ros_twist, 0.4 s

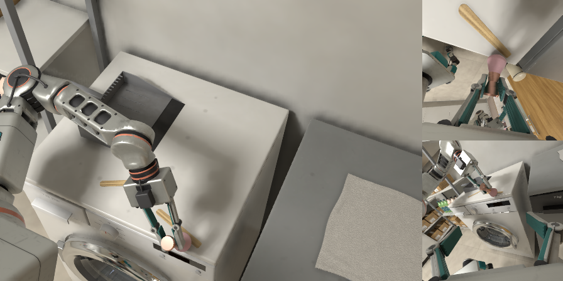R 471 -61 917, 22 93 -31, 92 -30 -24, 144. L 531 187 916, 13 -56 -82, 84 -37 39, 28. Camera 413 -298 1952, 24 56 -79, 94 -35 3

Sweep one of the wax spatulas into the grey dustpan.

right_twist: {linear: {x: 0.000, y: 0.001, z: 0.000}, angular: {x: 0.00, y: 0.00, z: 0.00}}
right_gripper: {position: 0.144}
left_twist: {linear: {x: -0.001, y: 0.000, z: -0.010}, angular: {x: -0.01, y: 0.00, z: 0.01}}
left_gripper: {position: 0.000}
